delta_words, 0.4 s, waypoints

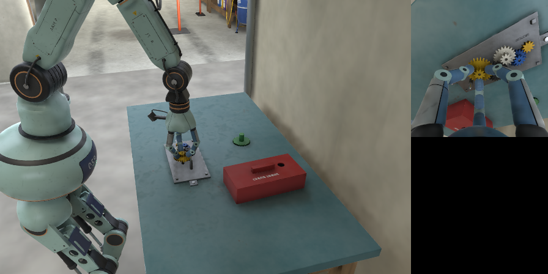R -85 594 884, 0 100 -1, 70 1 72, 24, tips 0 -20 147, 17 10 147, -18 9 147. Base. Camera 648, -1 52 85, 100 2 0

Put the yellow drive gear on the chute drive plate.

R right 12 up 14 away 8 tipaway 0 open 2t500500500i500500500m500500500 B500500500
